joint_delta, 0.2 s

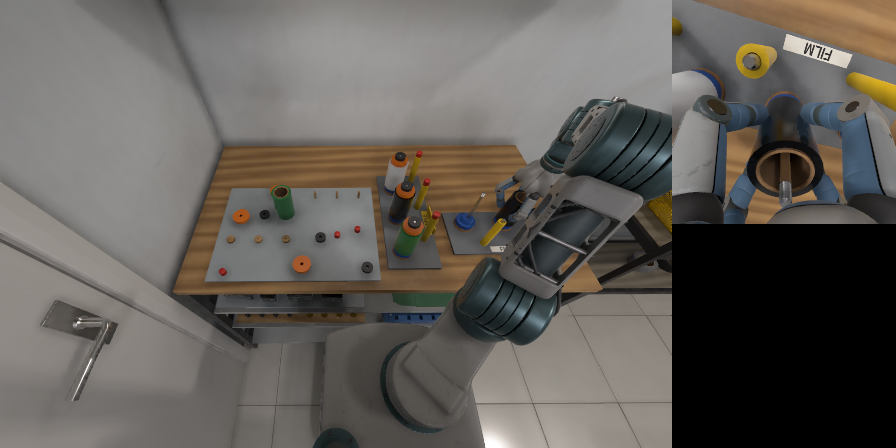R joints 45 -11 21 100 0 59 -97, 503 -333 91, 0 0 -100, 45 90 0, 52, tips 0 -35 157, 37 0 157, 0 36 157, -35 0 158. Torso joints 545. Base. Head 2 55. Camera 12 165 686, 57 2 -82, 3 -100 0

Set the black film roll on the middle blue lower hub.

R499501498498500504504504t500497500i503500500m500503500r497500500 B500500500
